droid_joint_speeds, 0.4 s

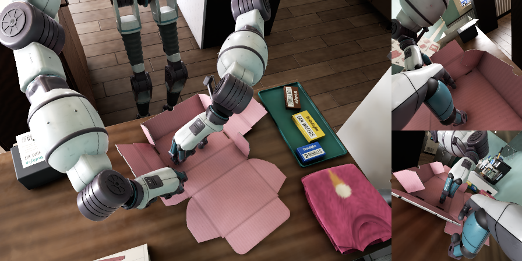R joints 69 29 -59 44 105 -78 -93, 796 -243 28, 0 10 -99, -6 99 10, 25, tips 24 27 133, 25 90 135, 8 55 93. L joints 52 9 -46 75 57 -70 -40, 697 -125 23, 1 0 -100, -20 98 0, 47, tips 23 -12 153, 22 -104 154, 9 -54 93. Torso joints 550. Base. Camera 1097 -327 835, -48 26 -84, 42 91 4

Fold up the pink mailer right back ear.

[-0.01, 0.03, 0.00, 0.06, 0.00, 0.01, 0.03, 0.79, 0.000, 0.000, 0.000, 0.000, 0.000, 0.000, 0.000, 0.000, 0.000, 0.00, 0.04, 0.02, 0.16, -0.03, -0.07, 0.15, 0.68, 0.000, 0.000, 0.000, 0.000, 0.000, 0.000, 0.000, 0.000, 0.000, 0.001, 0.000, 0.000, 0.000]
